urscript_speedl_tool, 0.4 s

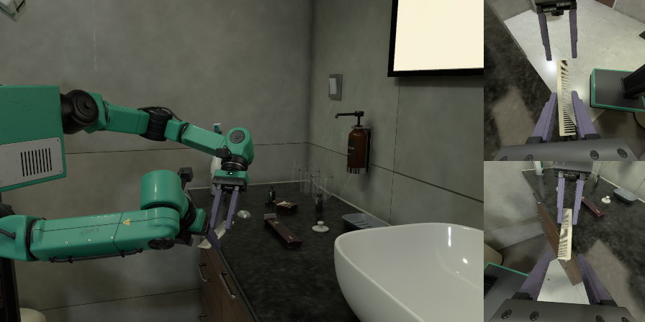R -84 338 817, 22 67 71, 95 0 -30, 52. L -51 336 921, -19 76 -62, -95 0 30, 28. Camera 1186, 0 19 98, 100 0 0

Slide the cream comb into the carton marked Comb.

speedl(in_tool([0.009, 0.000, 0.016, 0.00, 0.00, 0.00]), a=5) # right
rq_move(108) # right
speedl(in_tool([0.000, 0.000, 0.000, 0.00, 0.00, 0.00]), a=5) # left
rq_move(186) # left
